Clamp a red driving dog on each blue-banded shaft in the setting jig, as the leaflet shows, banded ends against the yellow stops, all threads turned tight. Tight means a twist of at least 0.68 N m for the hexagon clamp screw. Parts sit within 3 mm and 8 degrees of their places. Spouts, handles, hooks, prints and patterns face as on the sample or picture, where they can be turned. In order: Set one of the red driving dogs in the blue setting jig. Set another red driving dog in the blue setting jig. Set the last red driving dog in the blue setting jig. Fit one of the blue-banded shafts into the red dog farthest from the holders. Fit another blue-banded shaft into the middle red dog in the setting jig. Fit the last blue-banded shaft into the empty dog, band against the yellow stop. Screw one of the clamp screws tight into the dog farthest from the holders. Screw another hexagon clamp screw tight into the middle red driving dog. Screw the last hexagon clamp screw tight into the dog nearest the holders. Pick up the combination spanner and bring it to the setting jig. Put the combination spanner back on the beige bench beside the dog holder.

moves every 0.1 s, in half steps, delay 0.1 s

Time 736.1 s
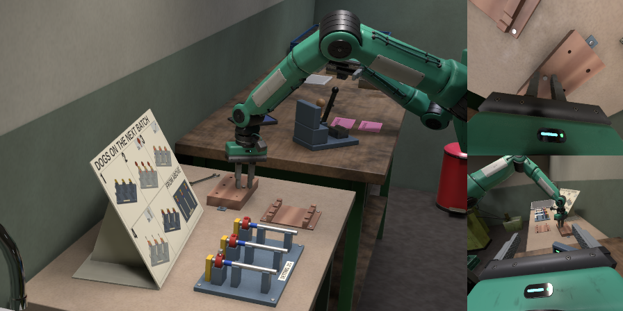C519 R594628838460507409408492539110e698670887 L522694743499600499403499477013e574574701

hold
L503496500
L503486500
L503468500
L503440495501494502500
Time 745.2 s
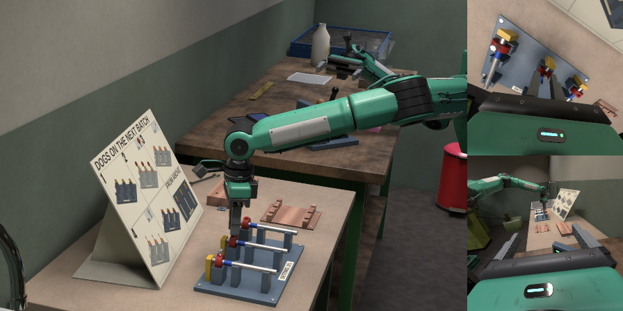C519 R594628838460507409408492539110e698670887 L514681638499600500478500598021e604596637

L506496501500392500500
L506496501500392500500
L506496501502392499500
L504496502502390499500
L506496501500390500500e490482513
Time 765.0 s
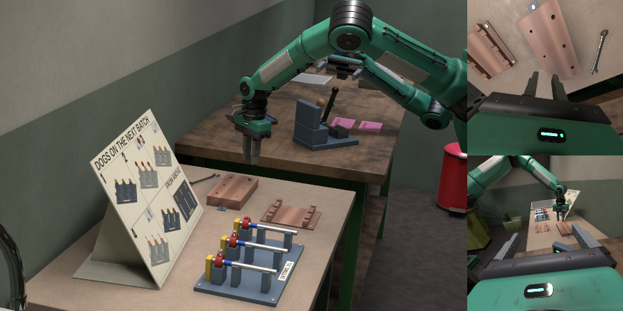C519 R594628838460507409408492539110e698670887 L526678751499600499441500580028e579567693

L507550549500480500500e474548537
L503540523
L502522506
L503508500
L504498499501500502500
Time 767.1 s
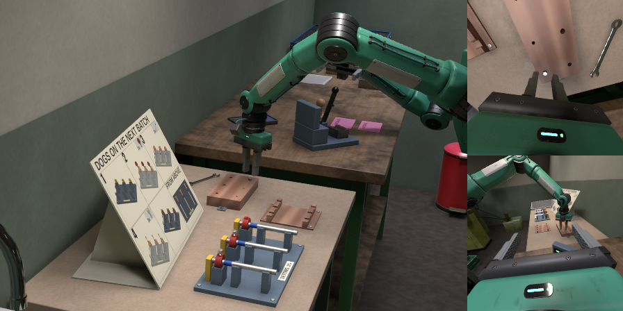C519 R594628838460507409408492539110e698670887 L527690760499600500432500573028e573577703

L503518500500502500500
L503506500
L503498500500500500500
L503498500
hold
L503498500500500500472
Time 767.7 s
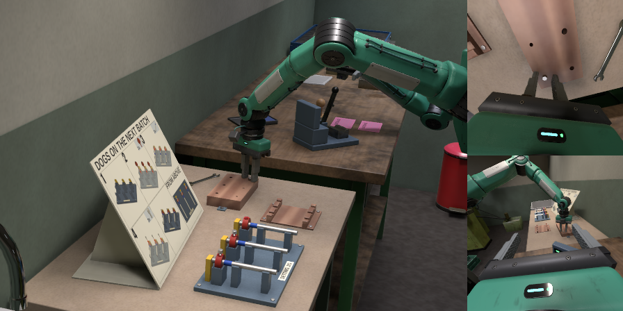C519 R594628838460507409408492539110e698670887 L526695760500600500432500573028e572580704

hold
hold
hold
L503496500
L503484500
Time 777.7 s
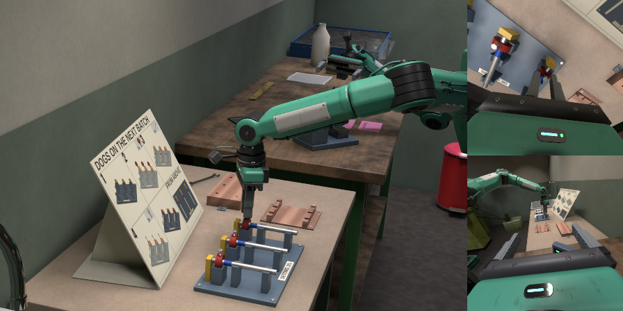C519 R594628838460507409408492539110e698670887 L522681664499600499476500597021e605589638

L504496499500392500500
L504496499500392500500
L503496500501390502500
L503496500501390502500
L504496502502392499500
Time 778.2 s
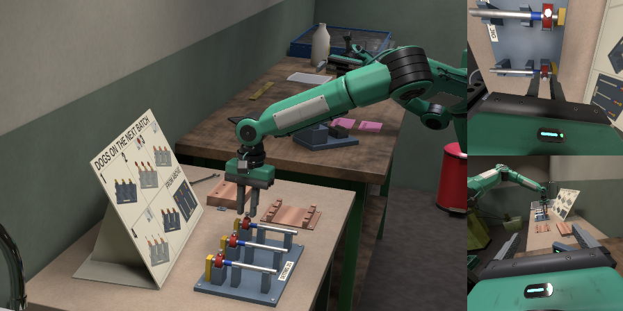C519 R594628838460507409408492539110e698670887 L522681664499600499405499532021e603583642

L506498501502392499500
L503498500500392500500e486478524
L504496502500398500500
L503496500500436500500
L504496499500476500500
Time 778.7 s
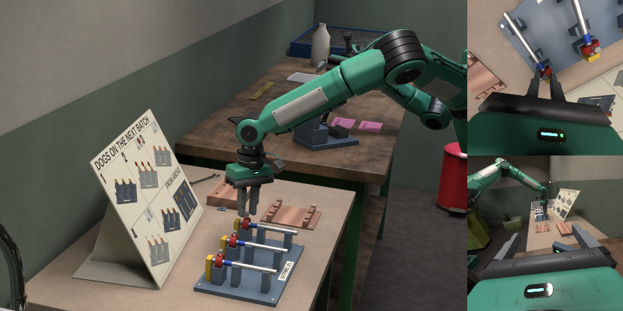C519 R594628838460507409408492539110e698670887 L522681664500600499418499443021e600576648

L504498499
hold
L504498502500500500486
hold
L503496500
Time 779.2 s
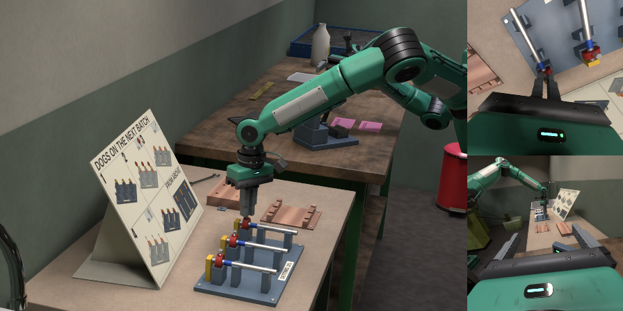C519 R594628838460507409408492539110e698670887 L522681664500600499421499439009e599575649

hold
L503496500500508500497
L503496500500546500500
L503496500501586502500
L503496500501606502500
L503496500498608501500
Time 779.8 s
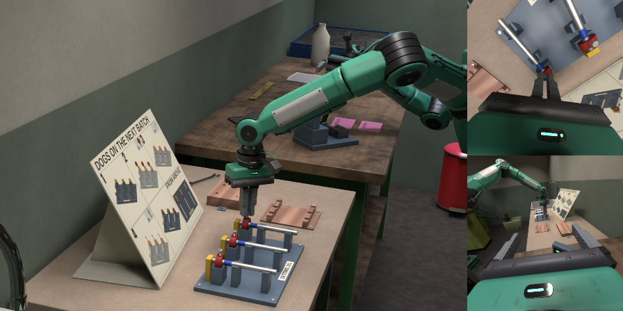C519 R594628838460507409408492539110e698670887 L522681664500600500406500467008e601577646

L503496500498608501500
L504496502498610501500
L504496502500610500500
L504496499500610500500
L504496499500610500500
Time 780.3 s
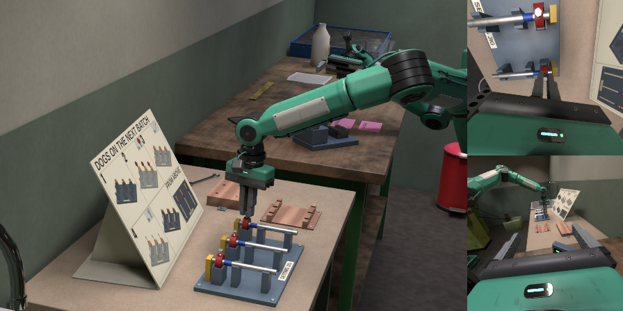C519 R594628838460507409408492539110e698670887 L522681664500600499421500562008e603585641

L504496499498610501500
L504496499498610501500
L504496499498608501500
L504496499498608501500
L504496499498610501500
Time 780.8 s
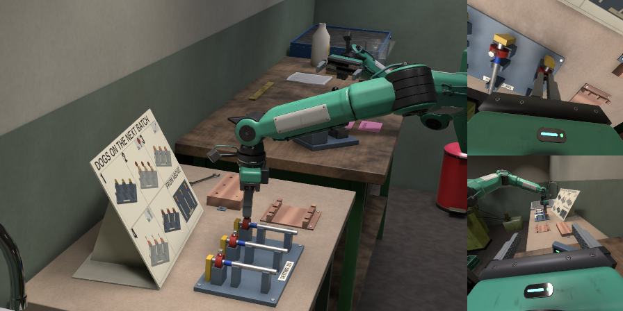C519 R594628838460507409408492539110e698670887 L522681664499600500509500600008e605591637

L504496499498610501500
L503496497497610500500
L503496497497610500500
L503496497498610501500
L503496497498610501500
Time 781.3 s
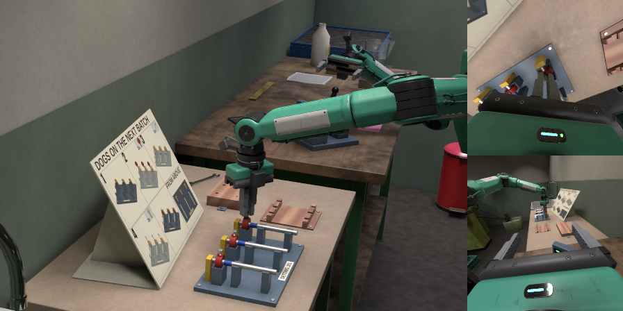C519 R594628838460507409408492539110e698670887 L522681664500600500589500546008e606596635

L503496497498610501500
L503496497498610501500
L503496497497610503500
L503496497497610503500
L503496497498610501500
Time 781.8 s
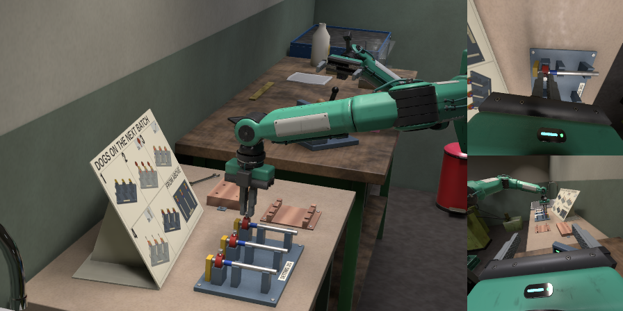C519 R594628838460507409408492539110e698670887 L522681664500600500586500449008e607599634

L502496499498608501500
L502496499500602503500
L502496499500568503500
L502496499498528501513
L502496499498500501500
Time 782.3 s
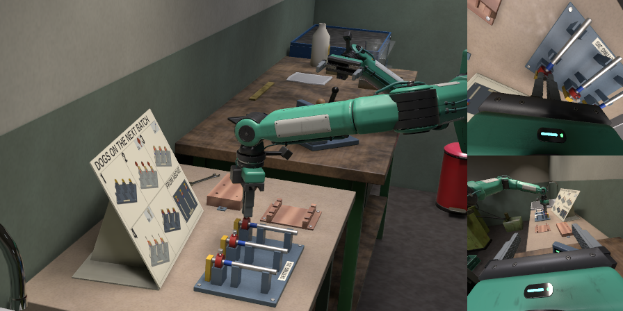C519 R594628838460507409408492539110e697670887 L522681664500600500516500401008e607600634

L504498499498480501500
L506496501500442503500
L507496502500408500500
L504496502500392500500
L504498499501388502500e497496503
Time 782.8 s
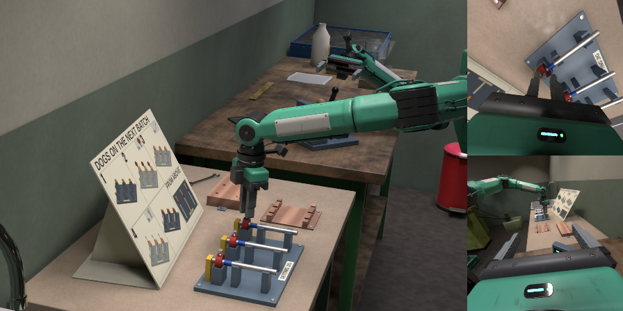C519 R594628838460507409408492539110e698670887 L522681664500600499550500413021e607600634

L504498499501386502500
L506496501501386502500
L506496501500388500500
L503496500500388500500
L503498500501388502500e494494505
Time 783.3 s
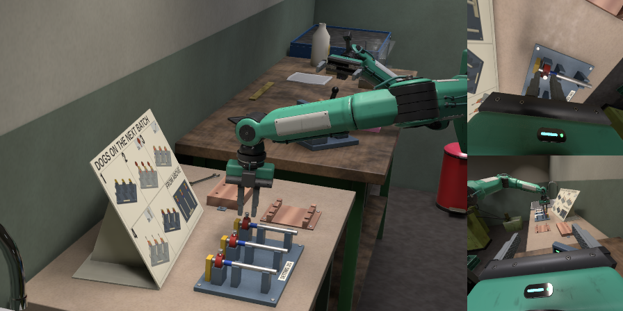C519 R594628838460507409408492539110e698670887 L522681664499600499600501497021e607597635

L504498499501388502500
L506496501501388502500
L506496501502386499500
L503496500502386499500
L504498499500388500500
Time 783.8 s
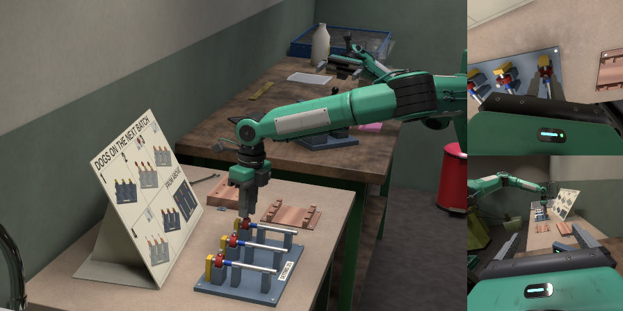C519 R594628838460507409408492539110e698670887 L522681664500600499554501584021e606594636

L504496502500388503500
L506496501501388502500
L506496501500388500500
L504496499500386500500
L503496500500386500500
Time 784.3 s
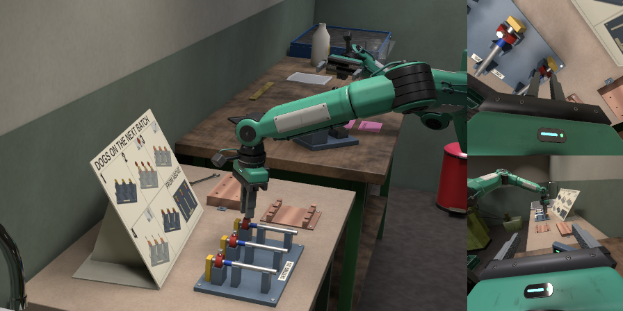C519 R594628838460507409408492539110e698670887 L522681664500600499455500590021e605589638

L504498502502396499500
L503498500500434500500
L504496499500474500500
hold
hold
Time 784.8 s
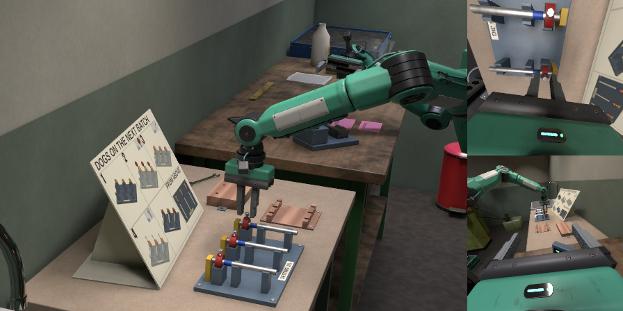C519 R594628838460507409408492539110e698670887 L522681664500600499408500538021e603585641

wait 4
L506496501
hold
L504496502
hold
L503498500500500500486
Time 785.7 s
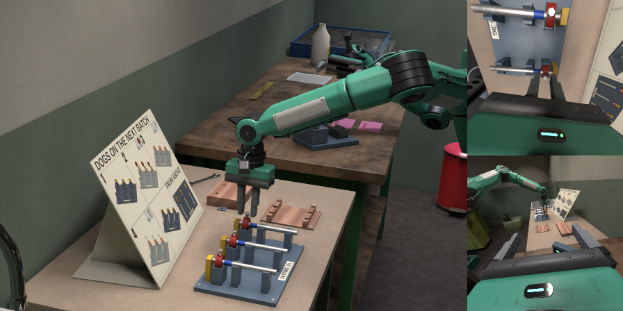C519 R594628838460507409408492539110e698670887 L522681664500600500408500538021e603584641

hold
hold
hold
L506496501500526503500
L504496499500570503497
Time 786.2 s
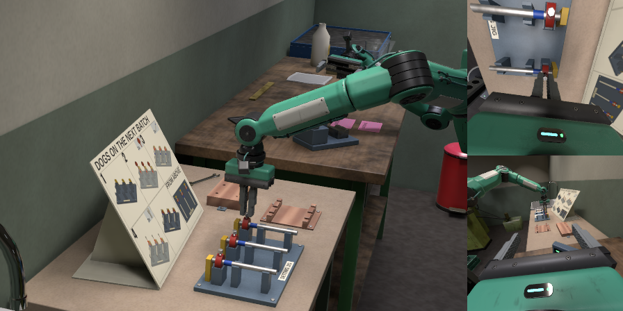C519 R594628838460507409408492539110e698670887 L522681664500600500408500540009e603585641

L503496500500602500500
L503496500499612498500
L503496500498614501500
L504496499498614501500
L504496499500614500500
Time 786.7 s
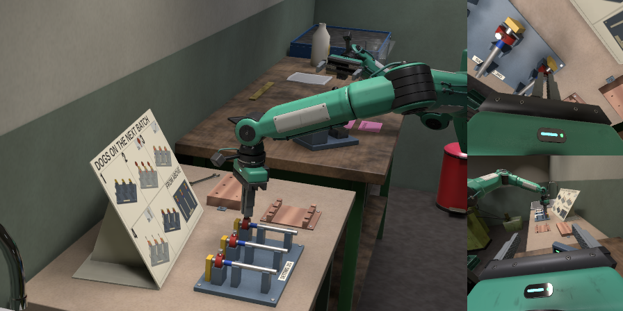C519 R594628838460507409408492539110e698670887 L522681664499600499478500597008e605590638

L504498499500614500500
L504498499500614500500
L504496499498614501500
L504496499498614501500
L504496499498614501500
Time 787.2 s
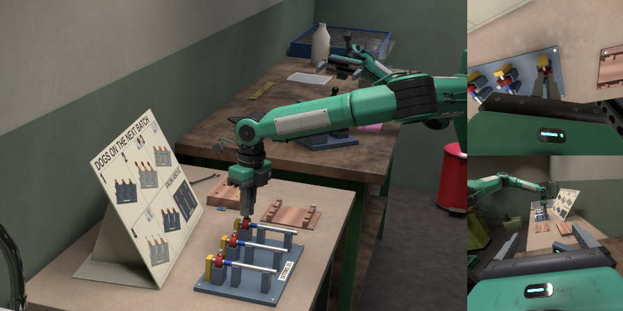C519 R594628838460507409408492539110e698670887 L522681664500600499573501569008e606595635

L504498499500614500500
L504498499500614500500
L504498499498614501500
L504496499498614501500
L504496499498614501500
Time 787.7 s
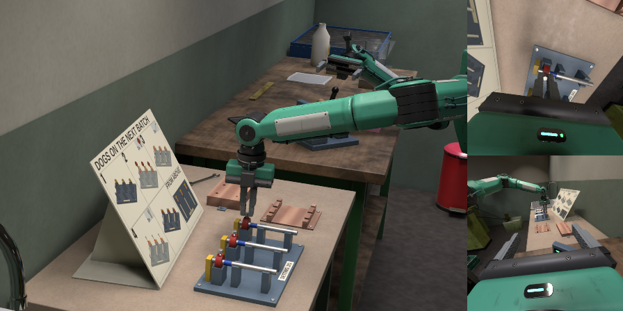C519 R594628838460507409408492539110e698670887 L522681664499600500596501472008e607598634

L504498499498614501500
L504498499497614500500
L504496499497614500500
L504496499500590500500
L504496499500548500500
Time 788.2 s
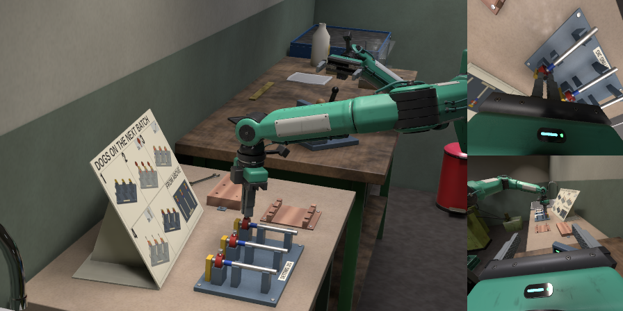C519 R594628838460507409408492539110e698670887 L522681664500600499526500403008e607600634

L504496499498512501513
L503496500498492501500
L503498500500462500500
L506498501500424500500
L506496501500398500500e495496504
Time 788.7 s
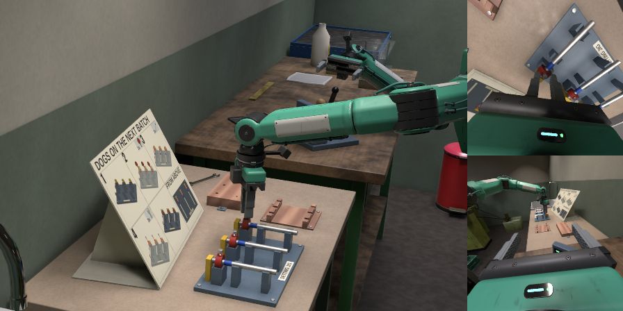C519 R594628838460507409408492539110e698670887 L522682664500600499532500405021e607601634

L506496501501388502500
L504498499501386502500
L504496499501388502500
L504498499500388500500
L504496502500388500500
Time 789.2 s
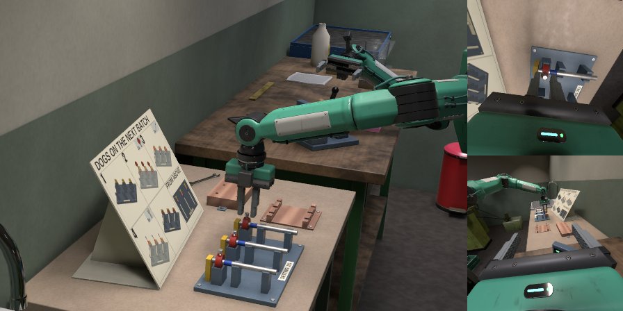C519 R594628838460507409408492539110e698670887 L522681664499600499597500477021e607597634

L504498502501388502500
L506496501501388502500
L506496501503386500500
L504496499500386500500
L504498499500388500500
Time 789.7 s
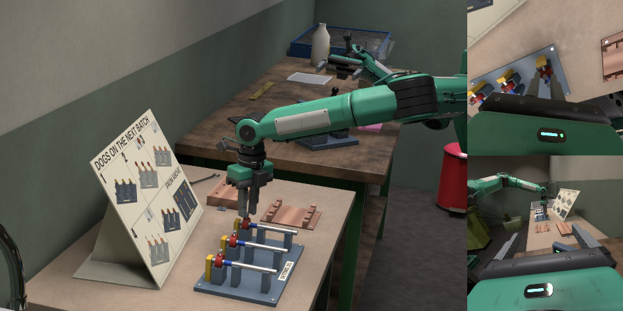C519 R594628838460507409408492539110e698670887 L522681664500600500569501572021e606595635

L503498500501388502500
L504496502501388502500
L506496501500388500500
L506496501500388500500
L504498499500386500500
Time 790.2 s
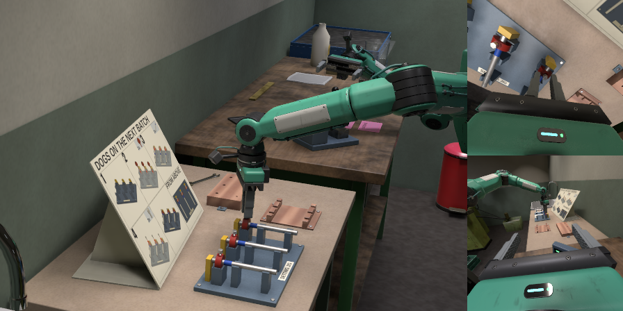C519 R594628838460507409408492539110e698670887 L522682664499600499475501597021e605591637

L504496499501386502500
L503496500501388502500
L504496502502412499500
L504496502502456499500
L504496499500488500500
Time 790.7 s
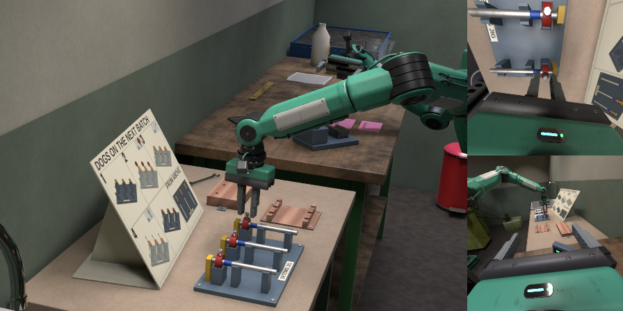C519 R594628838460507409408492539110e698670887 L522681664500600500408500540021e603585640

hold
hold
L503496500500502500486
hold
hold
hold
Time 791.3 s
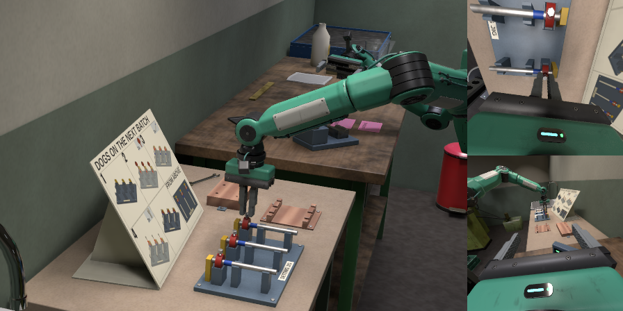C519 R594628838460507409408492539110e698670887 L522681664500600500408500539009e603585640

L506498501498522501500
L504498499498562501497
L503498500500592500500
L503498500500602500500
L504498499500602500500
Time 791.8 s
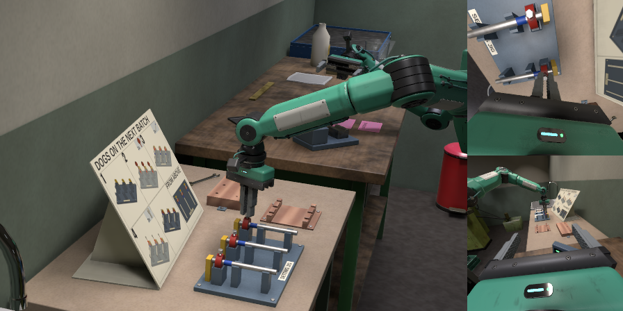C519 R594628838460507409408492539110e698670887 L522681664500600499429500571008e604588639

L504498499500602500500
L504498499500604500500
L503498500498604501500
L504498499498604501500
L504498499500602500500
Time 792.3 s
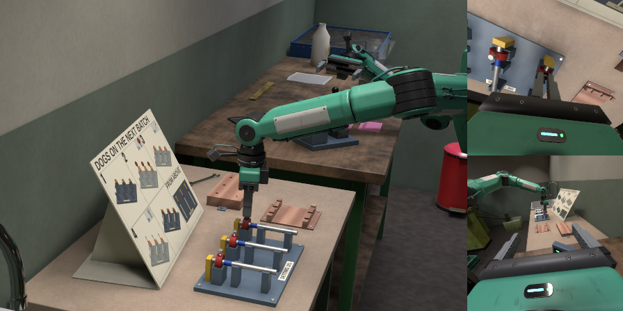C519 R594628838460507409408492539110e698670887 L522681664500600499516501599008e605593636

L504498499500602500500
L504498499498604501500
L504498499498604501500
L504498499500604500500
L504498499500602500500
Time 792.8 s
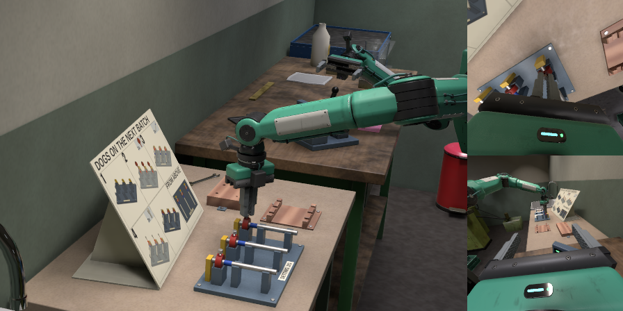C519 R594628838460507409408492539110e698670887 L522681664499600499589501545008e606596635

L504498499498602501500
L504498499498604501500
L503498497498604501500
L503498497498604501500
L503498497498602501500
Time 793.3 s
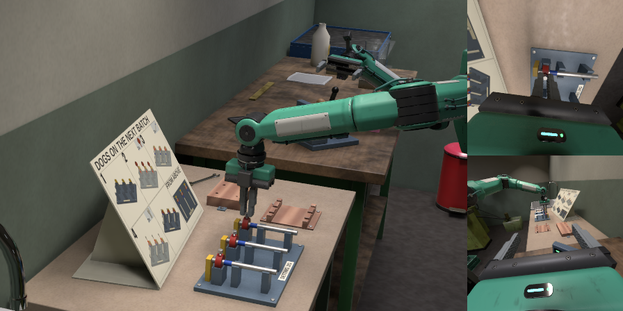C519 R594628838460507409408492539110e698670887 L522682664499600500589500455008e607599634

L503498497498580501500
L503498497498542501500
hold
hold
L504498499500500500513
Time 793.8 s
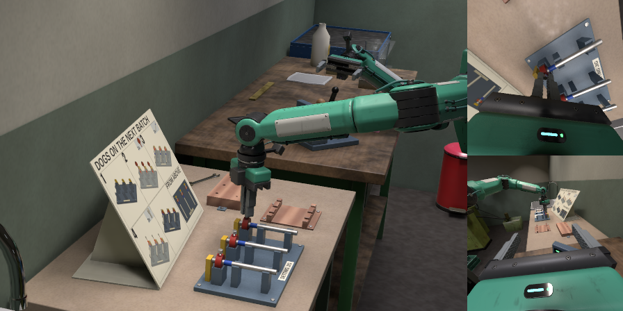C519 R594628838460507409408492539110e698670887 L522681664500600500552500415009e607600634

hold
hold
L504496502498502501500
L504494502
L504484502
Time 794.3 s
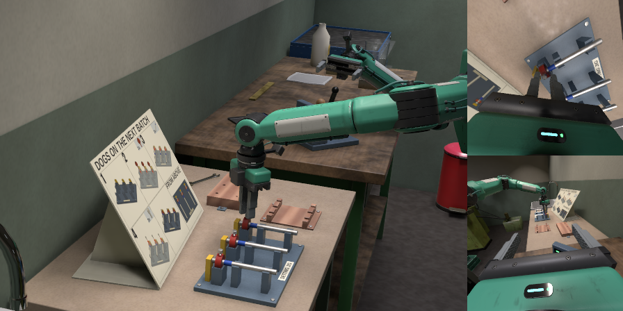C519 R594628838460507409408492539110e698670887 L522682664500600500552500414022e607600634

L503476503
L500472516500498500500
L496474532
Re495500497 L494478536500498500500e494630499
L494482536500496500506e490666513
